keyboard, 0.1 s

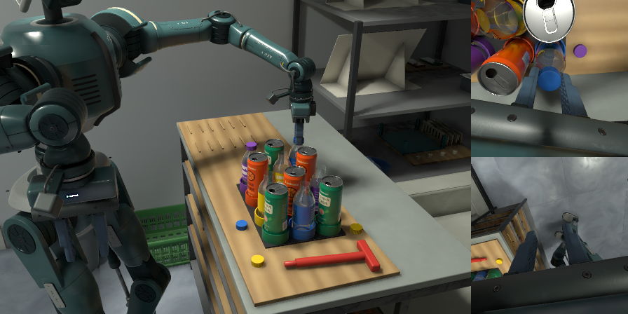R -224 430 541, 0 100 0, -97 0 -23, 36. L 177 593 1249, 0 100 0, 5 0 100, 30. Base. Camera 763, -1 46 89, 100 2 0

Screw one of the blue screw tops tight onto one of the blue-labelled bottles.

L> f2 e11 x29
